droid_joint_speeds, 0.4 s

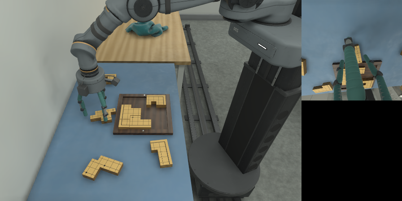R joints -7 24 89 46 -14 53 -52, 674 -125 42, 0 0 -100, 35 -94 0, 89. Torso joints 876. Base. Camera 713 562 694, -27 -69 -67, -93 37 1

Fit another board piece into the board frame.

[0.03, -0.04, 0.08, -0.07, 0.00, -0.01, 0.01, 0.30, 0.000, 0.000, 0.000, 0.000]
